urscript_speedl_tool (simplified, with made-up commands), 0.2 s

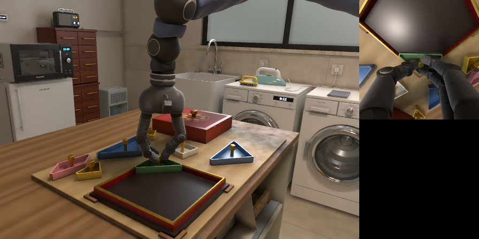R -42 282 661, -2 100 2, -99 -2 -15, 3, tips 0 -13 176, 15 13 178, -15 11 178. Camera 352, 1 28 96, 100 -3 0

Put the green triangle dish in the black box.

speedl(in_tool([0.000, 0.000, 0.000, 0.00, 0.00, 0.00]), a=5)
rq_move(242)
set_thumb([0.000, -0.025, 0.005])
set_index([0.000, 0.024, 0.002])
set_middle([0.000, 0.020, 0.001])
